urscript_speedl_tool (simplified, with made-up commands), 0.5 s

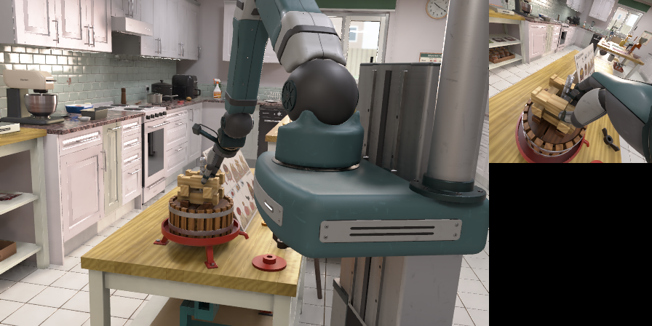R -94 304 1202, -40 91 11, 12 -7 99, 18, tips 16 29 124, 22 63 125, 4 62 125. Base. Camera 531, 1 21 98, 100 -4 0

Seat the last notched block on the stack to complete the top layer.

speedl(in_tool([-0.001, 0.000, 0.002, 0.00, 0.00, 0.00]), a=5)
rq_move(246)
set_thumb([0.000, 0.000, 0.000])
set_index([0.000, 0.000, 0.000])
set_middle([0.000, 0.000, 0.000])
set_base([0.000, 0.000, 0.000])
